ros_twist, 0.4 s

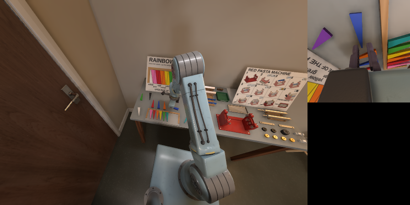R 526 159 37, -1 0 -100, -99 12 1, 18. Camera 12 200 725, 58 13 -80, 22 -98 0

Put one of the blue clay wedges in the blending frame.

twist: {linear: {x: 0.005, y: 0.000, z: -0.001}, angular: {x: 0.00, y: -0.02, z: -0.08}}
gripper: {position: 0.018}
